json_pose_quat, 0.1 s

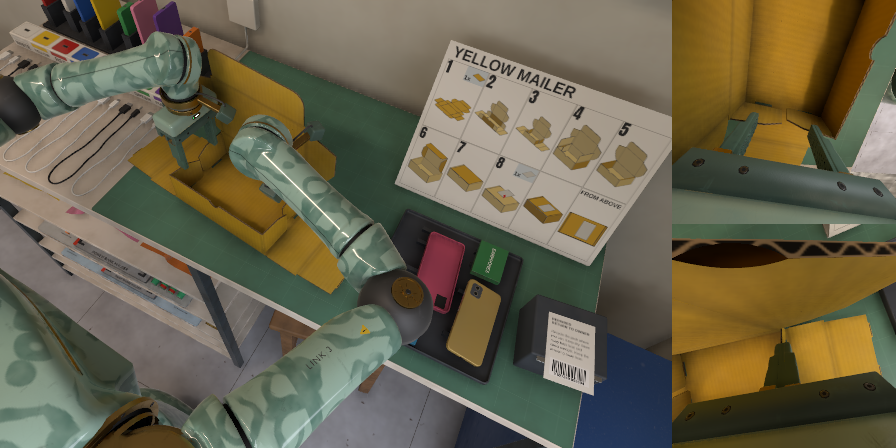R 582 -75 79, 40 -3 -92, -6 -100 1, 0. L 556 144 79, 0 1 -100, -100 7 0, 69. Base. Camera 171 -353 747, 49 23 -84, 51 -85 7
{"right": {"position": [0.582, -0.075, 0.079], "rotation": [0.010, 0.979, -0.027, 0.203], "gripper": 0.000}, "left": {"position": [0.556, 0.144, 0.079], "rotation": [0.003, -0.683, 0.730, 0.005], "gripper": 0.069}, "base": [0.000, 0.000, 0.000]}

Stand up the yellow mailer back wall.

{"right": {"position": [0.583, -0.075, 0.068], "rotation": [0.013, 0.981, -0.026, 0.192]}, "left": {"position": [0.559, 0.145, 0.066], "rotation": [0.005, -0.684, 0.729, 0.004], "gripper": 0.082}}
